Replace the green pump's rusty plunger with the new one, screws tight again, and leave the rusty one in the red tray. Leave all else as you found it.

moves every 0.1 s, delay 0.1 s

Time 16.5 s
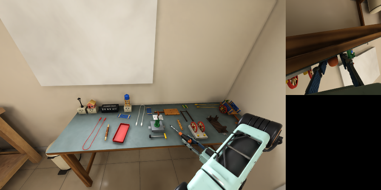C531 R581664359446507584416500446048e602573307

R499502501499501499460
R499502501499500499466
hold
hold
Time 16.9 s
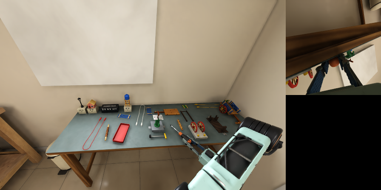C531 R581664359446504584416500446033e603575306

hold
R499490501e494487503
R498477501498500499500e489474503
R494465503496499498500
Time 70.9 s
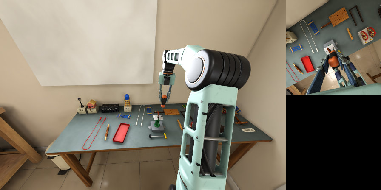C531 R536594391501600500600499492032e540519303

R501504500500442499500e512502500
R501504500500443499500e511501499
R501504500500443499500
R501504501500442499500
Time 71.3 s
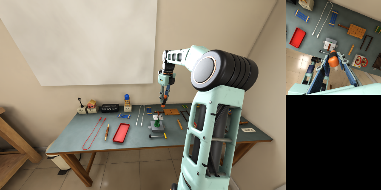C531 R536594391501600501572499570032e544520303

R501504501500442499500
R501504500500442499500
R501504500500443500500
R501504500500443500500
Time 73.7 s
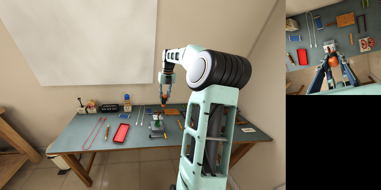C531 R536593391501600499600499497032e541519303

R500499499500556500500
R500500500500556500500
R500500500500556501500e497500501
R500499500500556501500
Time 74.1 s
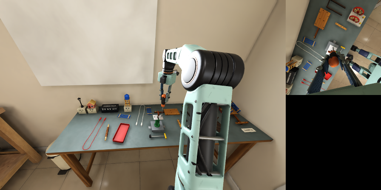C531 R536593390501600499564499423032e537519303

R500499500500556501500
R499500500500556500500
R500500500500557500500
R500500500500557501500
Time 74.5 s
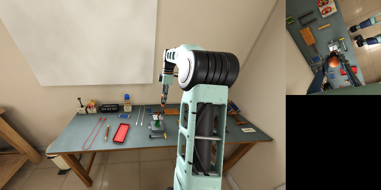C531 R536593390500600499483499401032e535518303

R500500500500552501500
R500504500500532500500
R500508500500507500500
R500506500500478500500
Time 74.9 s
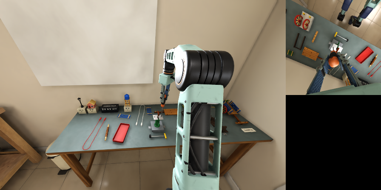C531 R536594391499600500430499428032e532518303

R500505500500455499500
R500505500499445499500
R501505500499443499500e511502501
R501505500500442500500
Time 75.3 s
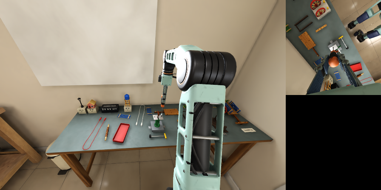C531 R536594391500600499488499401032e534518304

R502505500500442500500
R501505500500442499500
R500505500500443499500
R501505501500442499500
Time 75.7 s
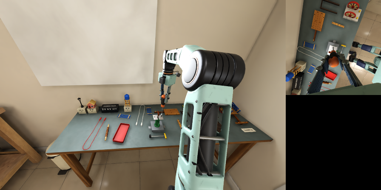C531 R536594391500600499567500426032e537519303

R501505501500442499500
R501505501500443499500
R501505500500443499500
R501505500500443499500e512501499
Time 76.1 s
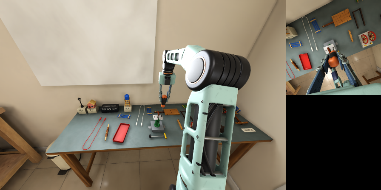C531 R536594391501600500600499503032e540519303

R501505500500443499500
R501505501500442499500
R501505501500442499500
R501505501500443499500
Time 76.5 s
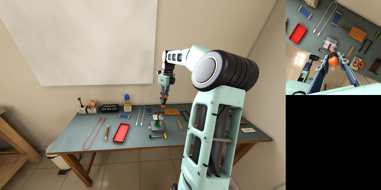C531 R536594391501600501563499577032e544520303

R501505501500443500500
R501505501500443500500
R500505500500443499500e514505500
R500505500501442499500
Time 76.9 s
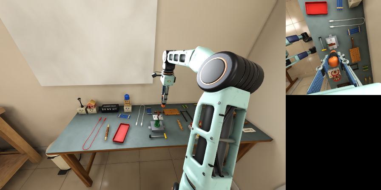C531 R536594391500600501484499599032e548521303

R501505500500446500500
R501505501500467501500
R501505501500488501500
hold
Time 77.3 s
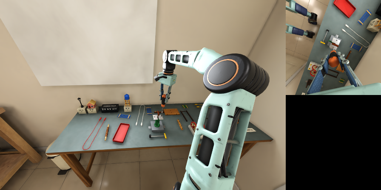C531 R536594391499600501430499571032e553522304

hold
R499500501500499500500
R499496501500503500500
R500495500500523500500
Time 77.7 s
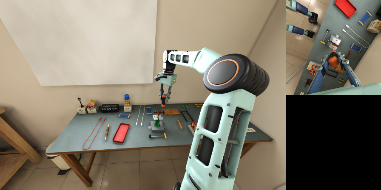C531 R536593390500600501430499571032e553522303

R500497500500545501500
R500499500500554500500
R500499500500556500500
R500499499500556500500
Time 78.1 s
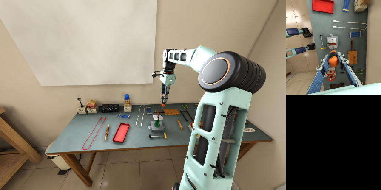C531 R536592391500600501488499599032e549521303

R500500500500556500500
R500500500500556501500e494499502
R500500500500556501500
R501500500499557501500
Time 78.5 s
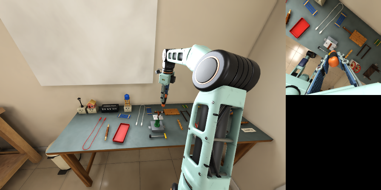C531 R536592390501600501567499574032e545520302

R499500500499556501500
R500500500500556500500
R500499500500556500500
R500499500500556500500
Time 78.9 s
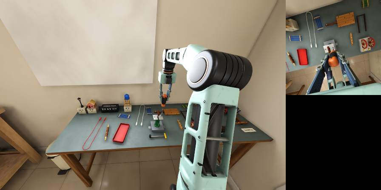C531 R536592390501600499600499497032e541519303

R500500500500556500500
R500500500500556501500
R500500500500556501500
R500500500500556500500
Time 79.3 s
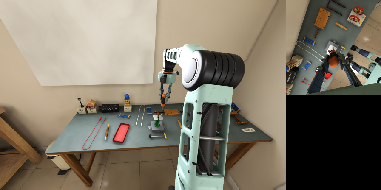C531 R536592391500600499564499423032e537519303

R500500500500556500500e496499500
R500500500500556500500
R501500500500556501500
R499499500500556501500
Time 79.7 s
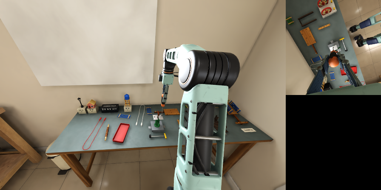C531 R536593390499600499483499401032e535519303

R500500500500552500500
R500504500500532500500
R500508500500508500500
R500506500500478500500
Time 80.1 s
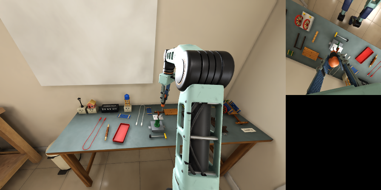C531 R536594390499600500430499428032e532518303

R500504500500455500500
R500504500500445499500
R500504500500443499500
R501504500500443499500e511502501
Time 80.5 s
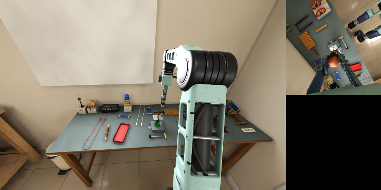C531 R536594391500600500489499401032e534518303

R501504500499443500500e512502501
R501504500500442500500
R501504500500443499500
R500504500500443499500
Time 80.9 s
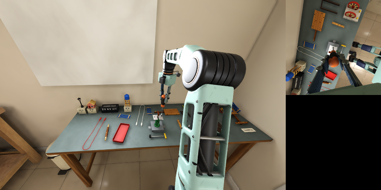C531 R536594391500600500567500426032e538519303

R501504501499442499500
R501504500500443499500
R501504500500443499500
R501504500500442499500
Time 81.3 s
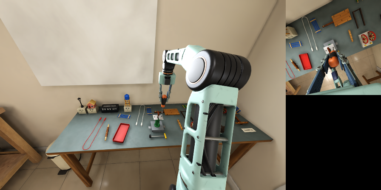C531 R536594390501600500600499503032e540519303

R501504501500443499500e512503501
R501504501500443499500
R501504501500443499500
R501504500500442499500
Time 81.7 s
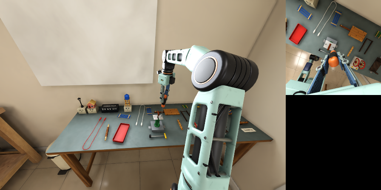C531 R536593391501600500564499577032e544520303

R501504500500442499500
R501504500500442500500
R501504501500442500500
R501504501500443500500e516505501
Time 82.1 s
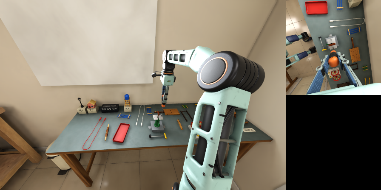C531 R536593391500600501483499599032e548521303

R500504501500447500500e516505502
R501504500500466500500e510503500
R500504500e505502499
R500504500500497500500
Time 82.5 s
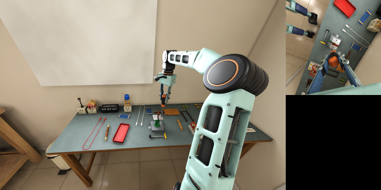C531 R536594391500600501430499571032e553522304

hold
hold
R500500501
R500496501500503500500
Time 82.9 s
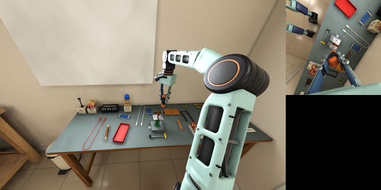C531 R536594391500600501429499571032e554522304

R500495500500523500500
R500497499500545501500
R500499500500554501500
R500500501500556500500
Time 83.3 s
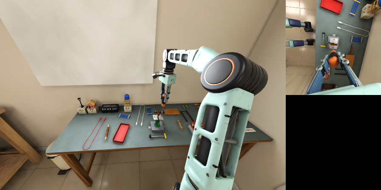C531 R536592390500600501468499595032e551521303

R500500500500556500500
R500499500500556500500
R500499500500555500500
R500500500499556501500
